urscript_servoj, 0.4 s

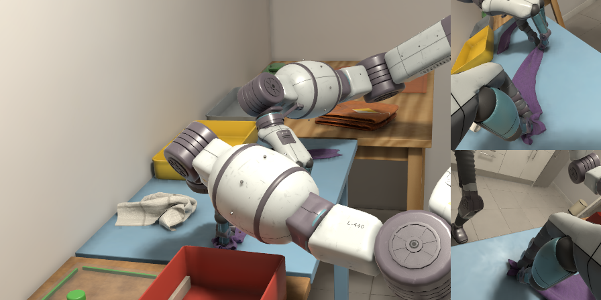R joints 74 40 -58 105 94 -84 -67, 576 -74 21, 0 0 -100, -51 86 0, 0, tips 21 45 154, 30 65 155, 6 64 155. L joints 70 33 -41 91 82 -84 -56, 709 110 21, 0 0 -100, 8 100 0, 0, tips 19 -46 153, 26 -63 155, 6 -61 153. Torso joints 439. Base. Camera 489 1359 645, 16 -93 -33, -99 -14 -6
servoj([1.2960, 0.6996, -1.0095, 1.8289, 1.6420, -1.4651, -1.1690]) # right
rq_move(255) # right
set_thumb([0.021, 0.045, 0.154]) # right
set_index([0.030, 0.065, 0.155]) # right
set_middle([0.006, 0.064, 0.155]) # right
servoj([1.2155, 0.5768, -0.7242, 1.5865, 1.4245, -1.4694, -0.9822]) # left
rq_move(255) # left
set_thumb([0.019, -0.046, 0.153]) # left
set_index([0.026, -0.063, 0.155]) # left
set_middle([0.006, -0.061, 0.153]) # left
set_torso([0.439])
set_base([0.000, 0.000, 0.0000])

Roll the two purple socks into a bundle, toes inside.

servoj([1.2932, 0.6988, -1.0123, 1.8231, 1.6388, -1.4644, -1.1736]) # right
rq_move(254) # right
set_thumb([0.027, 0.085, 0.136]) # right
set_index([0.028, 0.037, 0.142]) # right
set_middle([0.007, 0.052, 0.148]) # right
servoj([1.2138, 0.5742, -0.7249, 1.5774, 1.4256, -1.4669, -0.9896]) # left
set_thumb([0.026, -0.085, 0.137]) # left
set_index([0.028, -0.038, 0.143]) # left
set_middle([0.007, -0.052, 0.148]) # left
set_base([0.000, 0.000, -0.0002])
